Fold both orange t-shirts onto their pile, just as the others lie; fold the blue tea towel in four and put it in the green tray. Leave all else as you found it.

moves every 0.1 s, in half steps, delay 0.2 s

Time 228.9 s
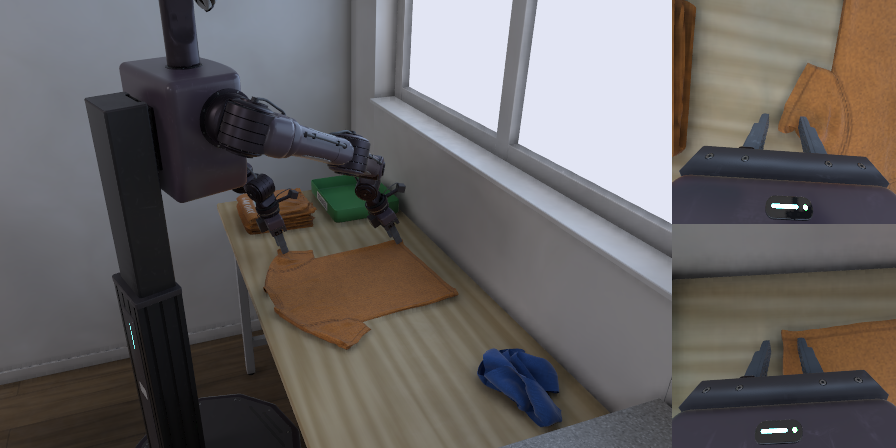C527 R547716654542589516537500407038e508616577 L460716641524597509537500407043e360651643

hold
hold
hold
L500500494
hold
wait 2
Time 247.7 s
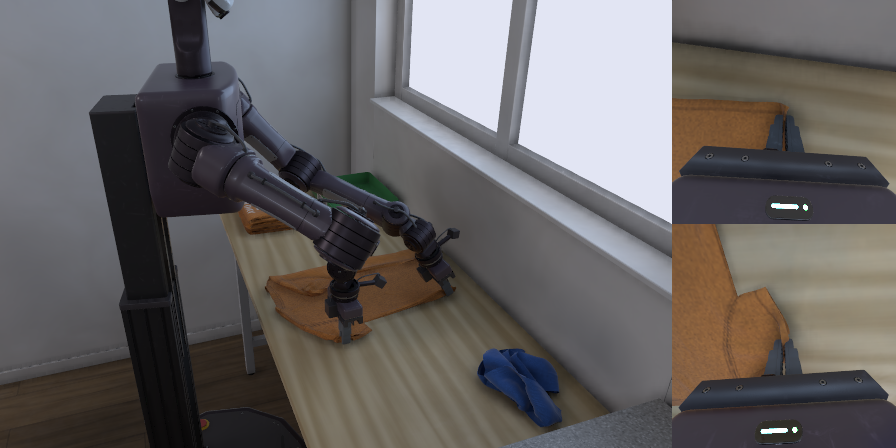C527 R505719534500600501536501407004e505613469 L577718583544589516535500407004e476641613

hold
R496490505 L493504508499498502500
R495474509 L494498510494498500500
R495456514497500500500 L494490510490500499500
R490446520 L494482510489500498500
R485446529 L492478512487500497500
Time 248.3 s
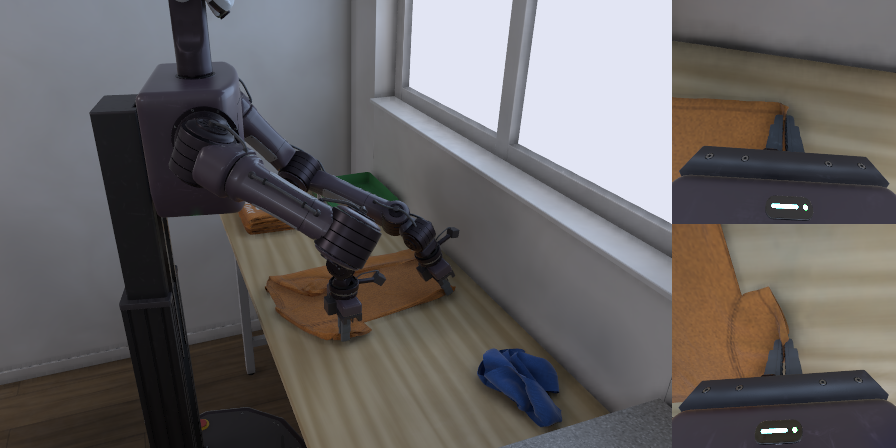C527 R505716535500600501536501407003e506612469 L576718584543589514536497407004e474642616

R484450534 L492478512487500497500
R483456541e521480543 L492482515488500495500
R479460548e528468556 L493484517488500495500
R478466552e528460565 L491486519488500495500
R478472552e522466562 L491486519488498495500
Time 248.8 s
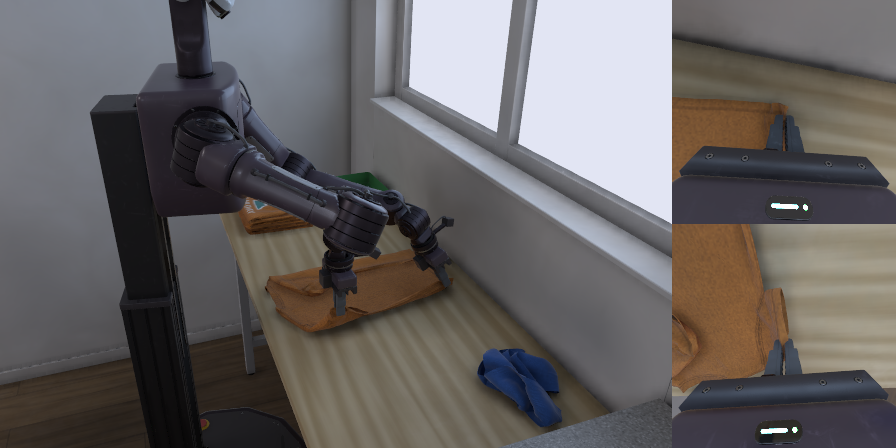C527 R501702544500600500536500407003e511606478 L575713588546589504536485408004e468646622

R477476554e517468568 L491488519490500496500
R477480554e511476569 L490490520490500496500
R477486557500498500500e506488566 L491492519491500495500
R475494558e501490568 L490496520491500495500
R475498558e499484571 L490496520488500495500
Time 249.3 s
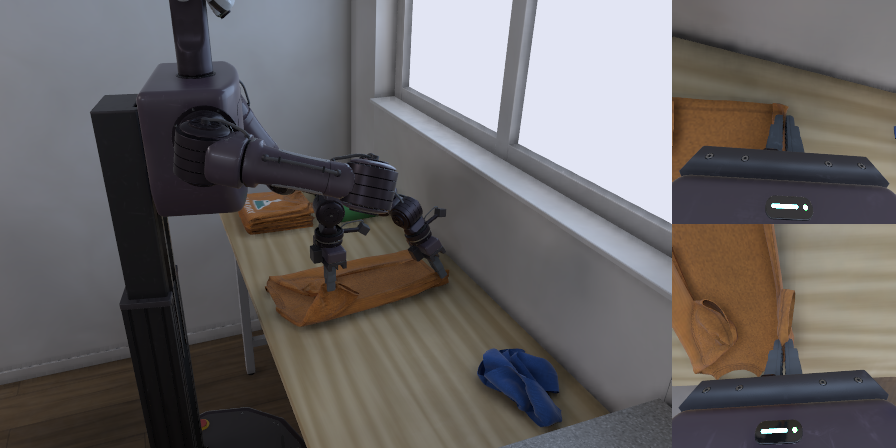C527 R495696559500600499536499407003e515599497 L573710593550587495535474410004e462648627

R474502557 L488498519490500496500
R475506555 L491500519490500496500
R475510555 L491500519488500495500
R477516554 L491502519488500495500
R476524551 L490506518488500495500
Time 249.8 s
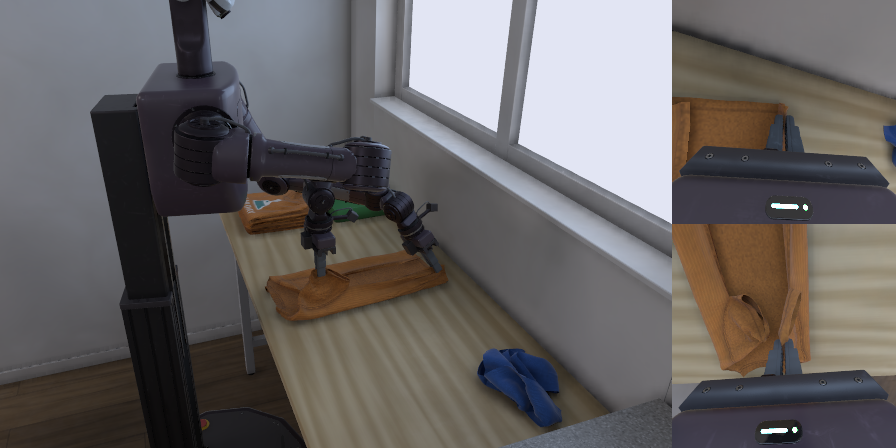C527 R490696574500600499536499407003e514598511 L571710598552584488534466413004e458650630

R480532547 L492508515488500495500
R481538539 L492512512488500495500
R486546531 L494514510487500494500
R489550522e476538524 L493516508487500494500
R491544513 L495516503490500496500
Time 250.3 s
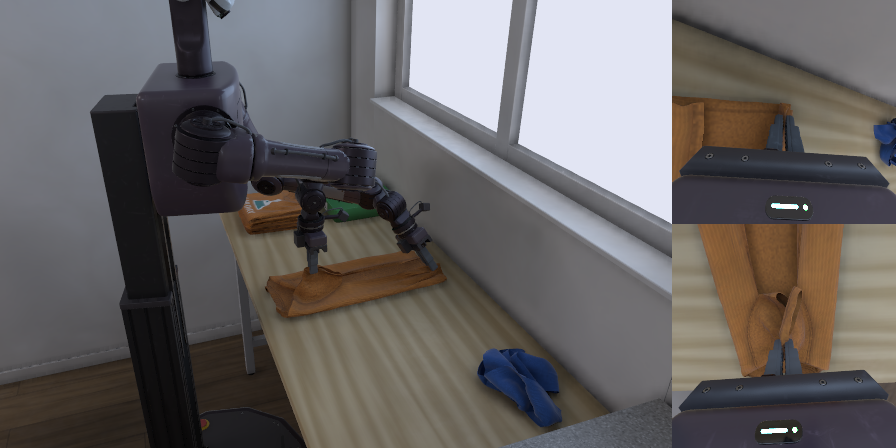C527 R484704588500600499536499407003e508604526 L569712603556580478533454417004e453651632

R495534506 L497510500493500496500
R499518502 L498504499
hold
L498498499
hold
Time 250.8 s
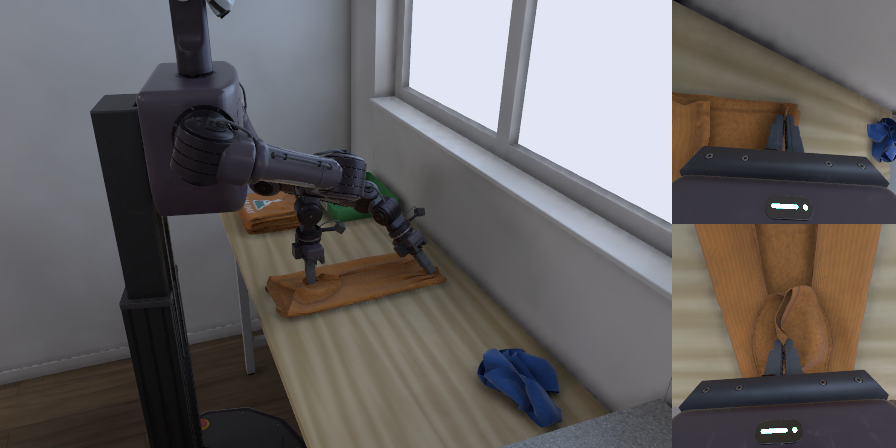C527 R483714592500600500536500407003e503611530 L568716604559575472531446421004e451651632

hold
hold
R498500496
L498498496
hold
R498498496
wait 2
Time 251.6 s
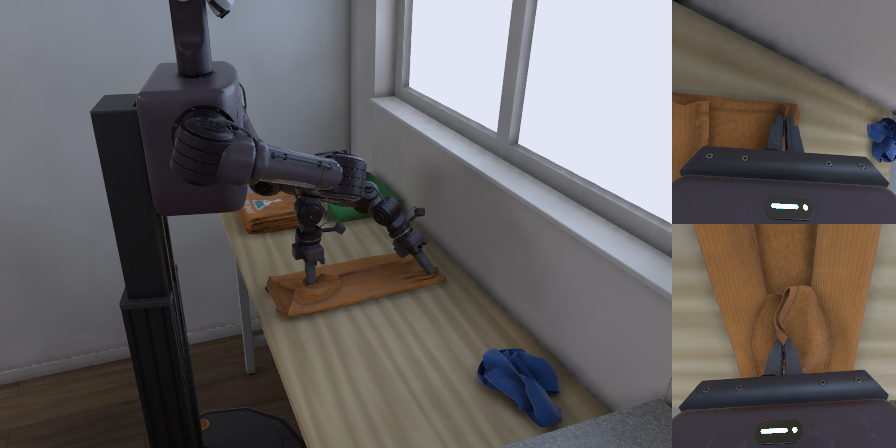C527 R483714591500600500536500407003e504611530 L568716604559575472531446421004e451651632

hold
R497500500 L497498503
R497500503500500500510 L495496509500500500510
R496498505500500500503 L494496510500500500503
R496498502500500500508 L495496509500500500508
R497498500 L496494505
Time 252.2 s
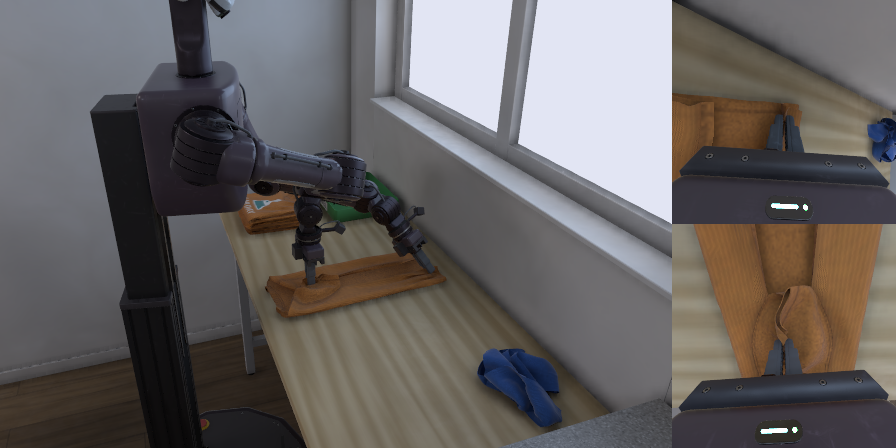C527 R482714592500600499536500407003e503611530 L568716606559576472531446421006e451651633

R497498500500500500515 L497494500500498500505
R497496500 L497494497
R497496500500500500507 L498494499500500500520
L497494500
R498494499 L497492503
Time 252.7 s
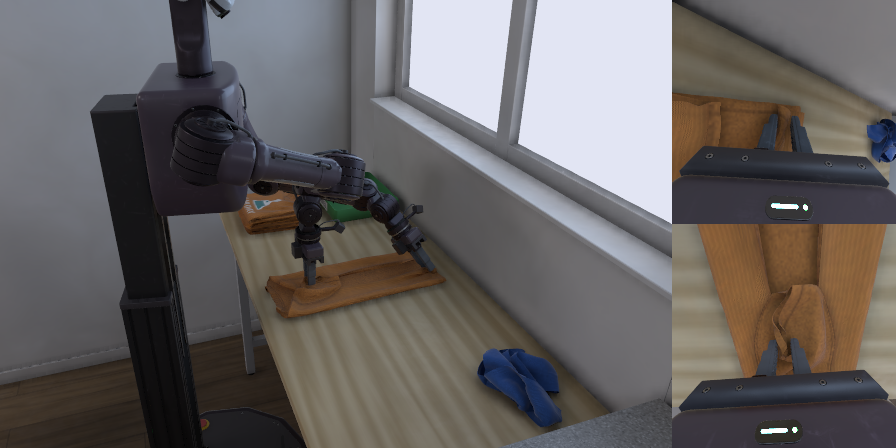C527 R482714592500600499536499407025e503611531 L567715607559576472531446422025e450651634

R498480499 L491482513504500501500
R498466499501502498500 L486470522510502504500
R500460497501506498500 L484464521514504505500
R504458495500510500505 L487464512517508505505
R509462489500516500500 L489466504519514506500
